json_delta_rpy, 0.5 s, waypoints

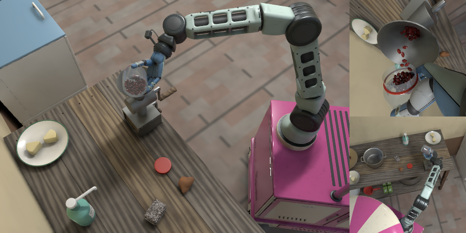R 960 96 357, 58 77 26, -10 38 -92, 74, tips 13 -2 105, 18 86 105, 3 82 106, -11 80 102, -23 81 90. Camera 751 694 1168, 7 -50 -86, -99 -12 -1

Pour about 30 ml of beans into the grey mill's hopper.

{"arm": {"position": {"x": -3.5, "y": 15.4, "z": 1.3}, "rotation": {"roll": -18.8, "pitch": -5.1, "yaw": 0.5}, "grip": 0.73, "thumb": {"thumb_x": 3.3, "thumb_y": 52.9, "thumb_z": -11.0}, "index": {"index_x": -1.3, "index_y": -27.6, "index_z": 3.1}, "middle": {"middle_x": 0.7, "middle_y": -15.9, "middle_z": -1.0}, "ring": {"ring_x": 1.0, "ring_y": -7.8, "ring_z": 0.4}, "little": {"little_x": 0.1, "little_y": 0.0, "little_z": 0.1}}}
